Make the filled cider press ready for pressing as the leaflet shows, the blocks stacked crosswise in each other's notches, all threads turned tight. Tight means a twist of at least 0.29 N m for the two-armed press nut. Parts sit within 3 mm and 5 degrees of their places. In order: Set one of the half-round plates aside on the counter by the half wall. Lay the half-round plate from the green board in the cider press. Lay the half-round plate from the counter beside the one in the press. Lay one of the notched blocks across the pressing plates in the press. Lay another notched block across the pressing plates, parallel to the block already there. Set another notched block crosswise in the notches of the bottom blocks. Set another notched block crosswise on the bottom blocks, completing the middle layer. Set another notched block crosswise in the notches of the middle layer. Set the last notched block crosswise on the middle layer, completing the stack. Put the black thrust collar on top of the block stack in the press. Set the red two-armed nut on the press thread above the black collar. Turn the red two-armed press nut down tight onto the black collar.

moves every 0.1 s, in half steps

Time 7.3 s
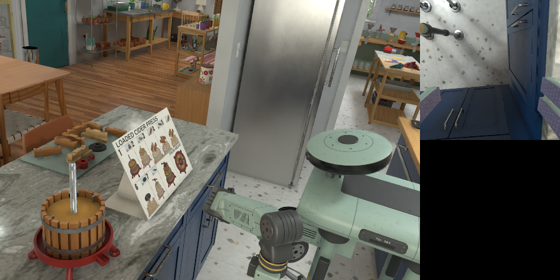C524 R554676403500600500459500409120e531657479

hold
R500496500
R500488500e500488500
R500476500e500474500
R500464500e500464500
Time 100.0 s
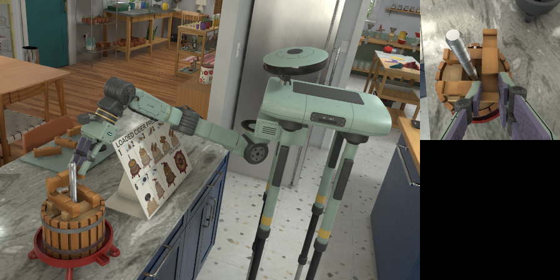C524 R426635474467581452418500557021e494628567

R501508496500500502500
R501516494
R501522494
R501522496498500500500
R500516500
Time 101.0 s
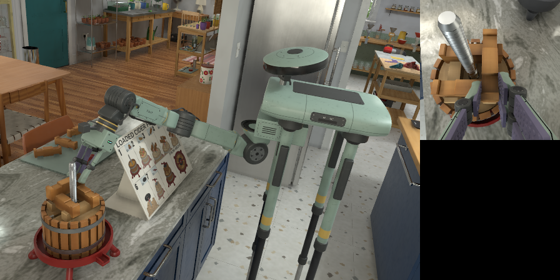C524 R426640473466581451418500557021e490632570

hold
hold
R498502500
hold
hold
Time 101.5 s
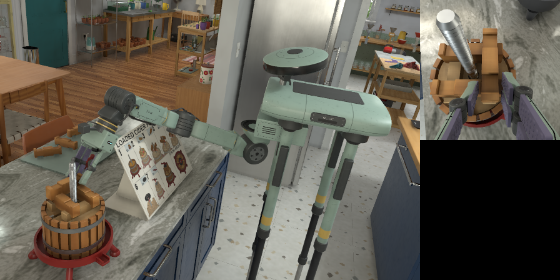C524 R426641473466581451418500557032e490632571

hold
hold
R507480508
R511458517
R512444527500502500500
R510442537500504500500
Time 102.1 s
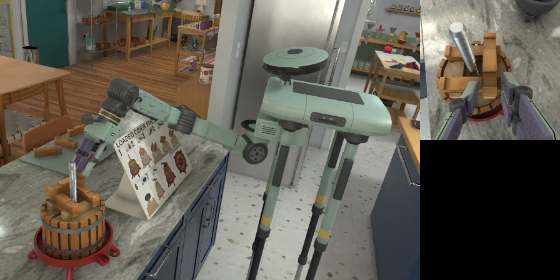C524 R428633476466581452418500558032e491629572

R504440558502508498500
R496440575502512498500e502472537
R493440587502516498500e500474545
R492440594503518497500
R493444597503518497500
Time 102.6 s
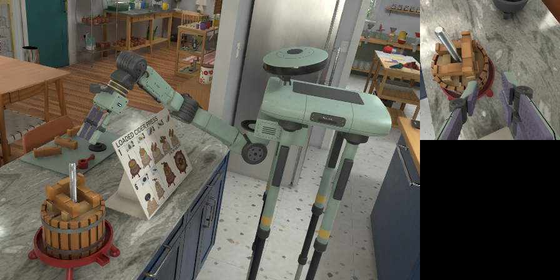C524 R427617496461582457426500567031e492620583

R495450599505518497500
R498454604505520495500
R500458602505520495500
R502462603505520495500
R504464605504522493500
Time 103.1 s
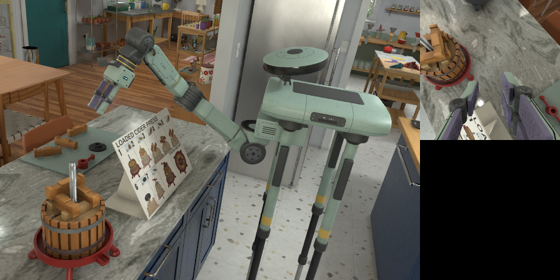C524 R427605524457584467439500579031e494613598

R503470609504522493500e510484549
R501476609503522495500e505492550
R500486611503524495500e506496559
R500494611503524497507e506498565
R500502611503524497500e507504571
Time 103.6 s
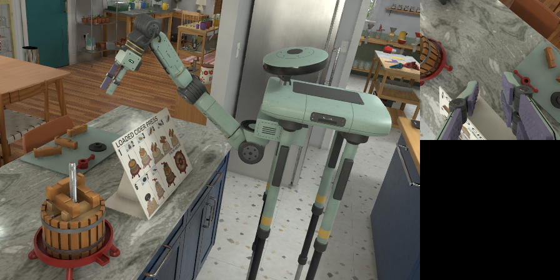C524 R427599553455587478457500590033e496611614

R498514612503524497500e508512575
R493524607500524498500e508520577
R489536606500524498500
R486544603500524500500
R481550596500522502500
